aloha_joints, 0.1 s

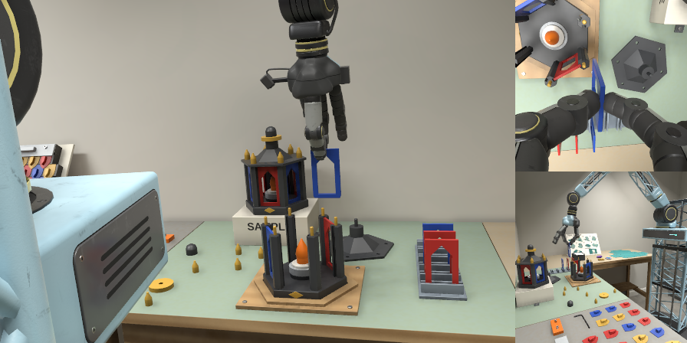R joints 20 37 0 96 2 38 -12, 759 -249 268, 14 -3 -99, 97 -17 14, 0, tips 0 -12 175, 30 95 177, 0 10 178, -30 95 177. Torso joints 677. Camera -205 -253 423, 97 13 -20, 12 -99 -8
[0.348, 0.652, -0.003, 1.675, 0.041, 0.672, -0.207, 0.00, 0.000, -0.012, 0.175, 0.030, 0.095, 0.177, 0.000, 0.010, 0.178, -0.030, 0.095, 0.177, 0.677]

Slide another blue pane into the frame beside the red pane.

[0.296, 0.632, -0.010, 1.721, 0.037, 0.644, -0.158, 0.00, 0.000, -0.002, 0.171, 0.030, 0.094, 0.177, 0.000, -0.006, 0.170, -0.030, 0.095, 0.176, 0.677]
